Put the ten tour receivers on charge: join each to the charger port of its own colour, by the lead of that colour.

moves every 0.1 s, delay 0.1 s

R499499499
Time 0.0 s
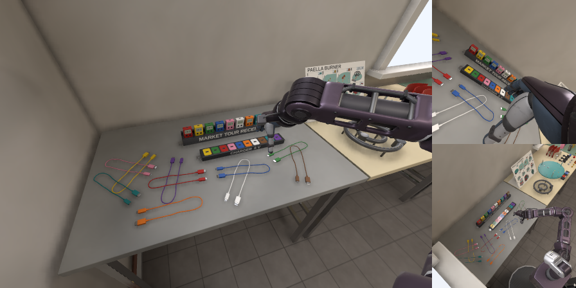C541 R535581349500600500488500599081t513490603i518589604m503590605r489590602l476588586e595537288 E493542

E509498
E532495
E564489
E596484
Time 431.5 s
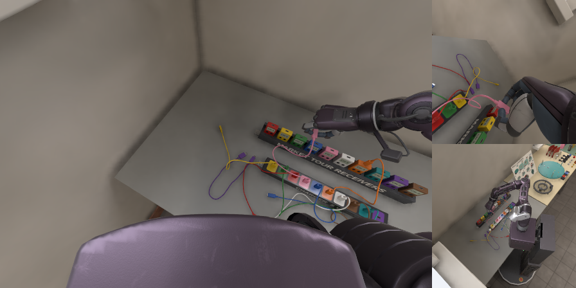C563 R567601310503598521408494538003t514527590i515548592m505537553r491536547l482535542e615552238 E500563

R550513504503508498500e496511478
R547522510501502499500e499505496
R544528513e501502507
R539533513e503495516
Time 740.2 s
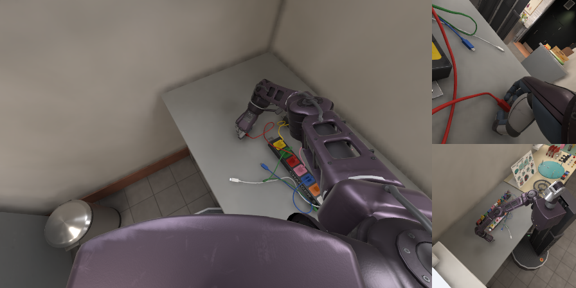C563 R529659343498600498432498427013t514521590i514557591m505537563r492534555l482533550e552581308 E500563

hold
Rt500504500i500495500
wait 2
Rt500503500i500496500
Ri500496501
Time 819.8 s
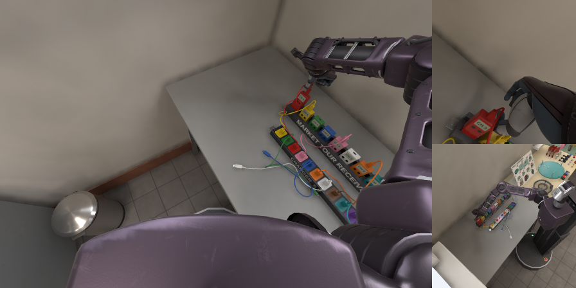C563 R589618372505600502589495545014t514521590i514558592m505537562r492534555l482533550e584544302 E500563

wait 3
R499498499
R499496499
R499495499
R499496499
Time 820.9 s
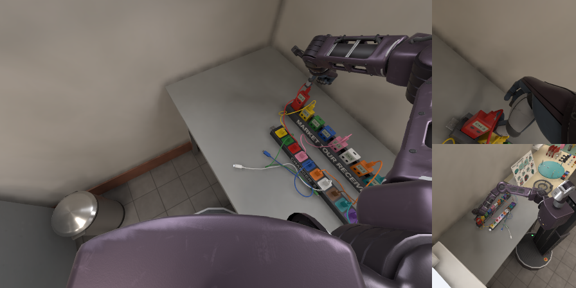C563 R589616372505600502589495545015t514520590i514558592m505537562r492534555l482533550e585544301 E500563

hold
hold
Rt499501500
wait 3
R499499498500499500500
Rt501500500
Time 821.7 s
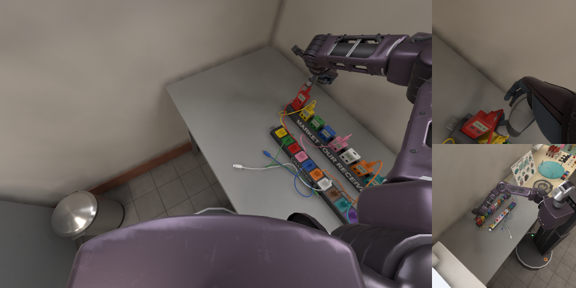C563 R589616372505600502589495545014t513521591i514558592m505537562r492534555l482533550e585543301 E500563

R499499498500498500500
R498499499
R497499498500498500500t500500499
R497498498500498500500
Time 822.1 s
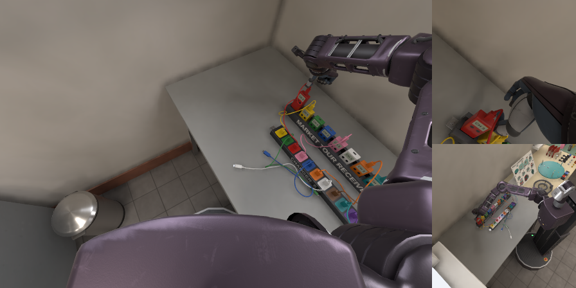C563 R589616372505600502588495547014t514521591i514558592m505537562r492534555l482533550e585543301 E500563

R498498498500497500500
hold
R499500498
hold
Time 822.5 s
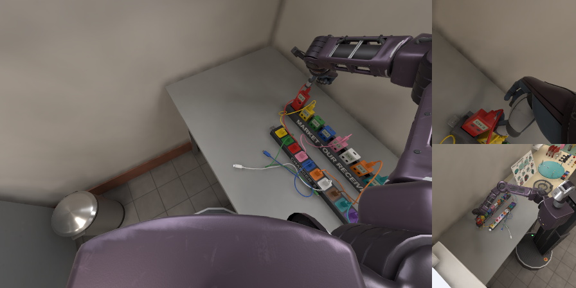C563 R588616371504600502587495550014t514521590i514558592m505537562r492534555l482533550e586543300 E500563

R498501499
R499501499
R499501499e502506499
R499501499e503507498
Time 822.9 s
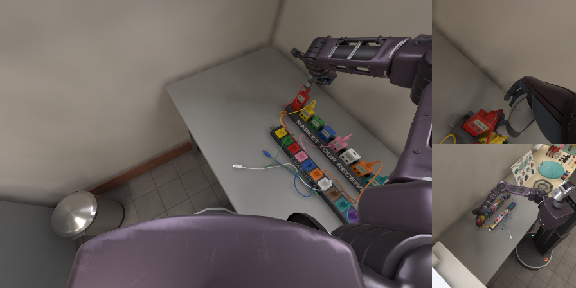C563 R588617371504600502587495550014t514521590i514558592m505537562r492534555l482533550e586543301 E500563

R499501499
R499501499
R499502499
hold
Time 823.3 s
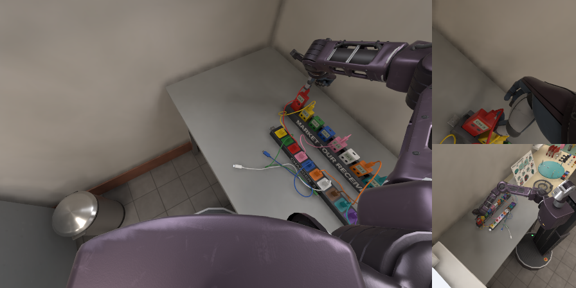C563 R588618371504600502587495550014t514521590i514558592m505537562r492534555l482533550e587546300 E500563

R499501499
R499500499
hold
hold
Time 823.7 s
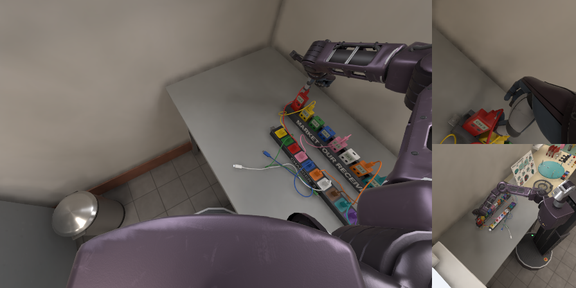C563 R588619371504600502587495550014t514521590i514558592m505537562r492534555l482533550e587546300 E500563

Rt500500501
R498500499
R498502499
R498503498
R498504498
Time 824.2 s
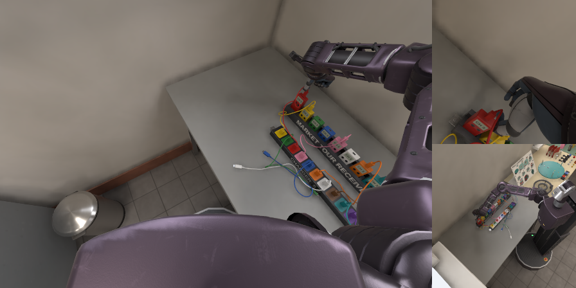C563 R588620371504600502587495550014t514520591i514558592m505537562r492534555l482533550e586547300 E500563

R498505498t500501499
R498505498
R497505498
R498505498
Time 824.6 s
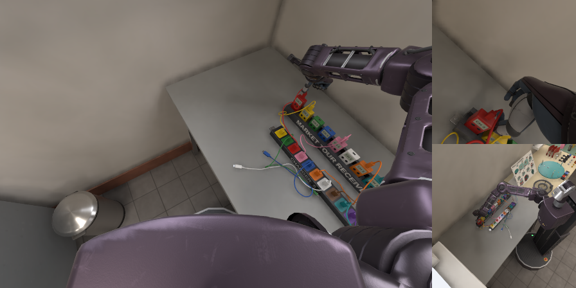C563 R588622371504600502587495550014t514521591i514558592m505537562r492534555l482533550e586548301 E500563

R498505499
R499504499
R499503499
R499502499
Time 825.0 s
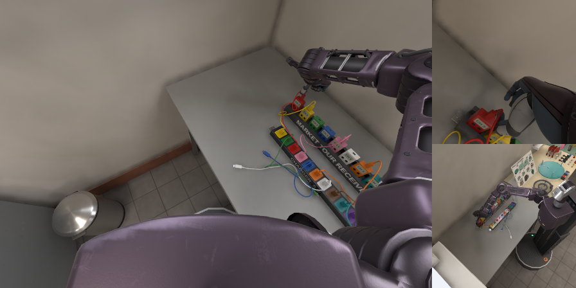C563 R587624371504600502587495550014t514521590i514558592m505537562r492534555l482533550e586549301 E500563

R499501499
hold
hold
hold
R499499498t499488500i499512500
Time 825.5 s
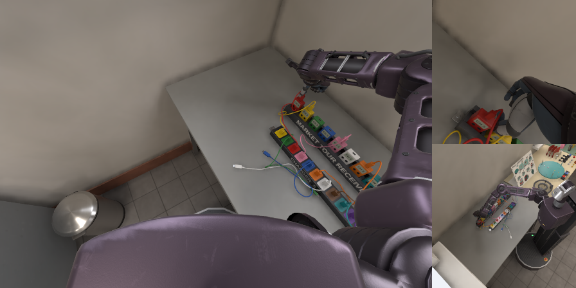C563 R587625371504600502587495550014t514521590i514558592m505537562r492534555l482533550e585550301 E500563

R499500497t499482502i499514502
R499500495t499481501i499511502
R500501493t499489501
R500501492t500500501
